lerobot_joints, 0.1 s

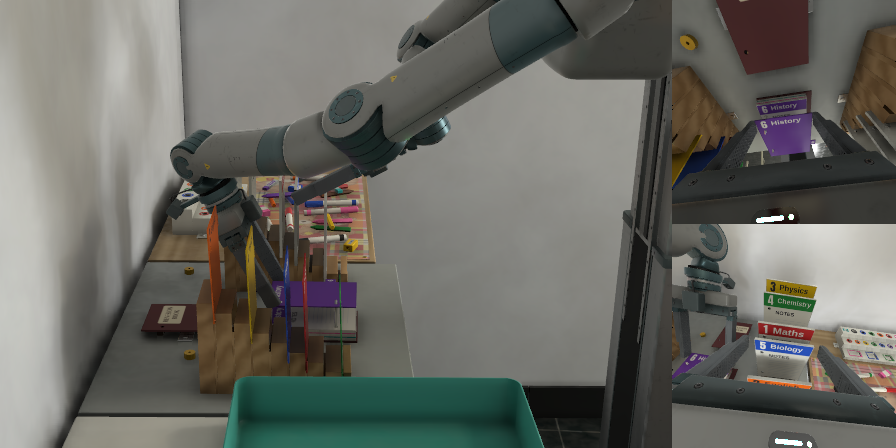R joints 36 44 -94 127 -29 -85 96, 521 -189 196, 88 0 -47, -1 -100 0, 128. L joints 52 -3 -64 40 62 -99 37, 562 5 76, -47 2 -88, -4 -100 -1, 104. Torso joints 901. Base. Camera 477 1567 760, -1 -94 -34, -100 1 1
{"right_j1.pos": 36.3, "right_j2.pos": 44.5, "right_j3.pos": -94.0, "right_j4.pos": 127.5, "right_j5.pos": -28.6, "right_j6.pos": -85.4, "right_j7.pos": 96.3, "right_grip.pos": 100, "left_j1.pos": 52.1, "left_j2.pos": -3.1, "left_j3.pos": -63.8, "left_j4.pos": 39.9, "left_j5.pos": 61.8, "left_j6.pos": -99.5, "left_j7.pos": 36.8, "left_grip.pos": 81, "t1.pos": 901.3, "forward.pos": 0.0, "left.pos": 0.0, "turn_left.pos": 0.0}

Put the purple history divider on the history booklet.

{"right_j1.pos": 36.3, "right_j2.pos": 44.5, "right_j3.pos": -94.0, "right_j4.pos": 127.5, "right_j5.pos": -28.5, "right_j6.pos": -85.4, "right_j7.pos": 96.3, "right_grip.pos": 100, "left_j1.pos": 52.2, "left_j2.pos": -3.2, "left_j3.pos": -63.7, "left_j4.pos": 39.4, "left_j5.pos": 61.8, "left_j6.pos": -99.3, "left_j7.pos": 36.4, "left_grip.pos": 75, "t1.pos": 901.3, "forward.pos": 0.0, "left.pos": 0.0, "turn_left.pos": 0.0}
